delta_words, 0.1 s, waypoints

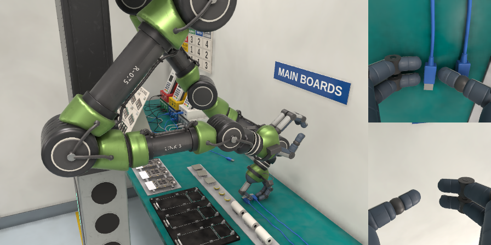R 312 340 793, 92 -19 35, -18 -98 -7, 21, tips 0 -20 129, 12 18 131, -12 19 131. L 273 757 1071, 0 100 0, -94 0 -34, 20, tips 0 19 129, 12 -18 131, -12 -18 131. Base. Camera 1557, 0 38 93, 100 0 0

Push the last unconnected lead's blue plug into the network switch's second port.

R up 1 near 1 tipaway 0 open 1t500499500i500500500m500500500 L down 1 tipaway 0 close 10t500494500i500507500m500507500 B500499500
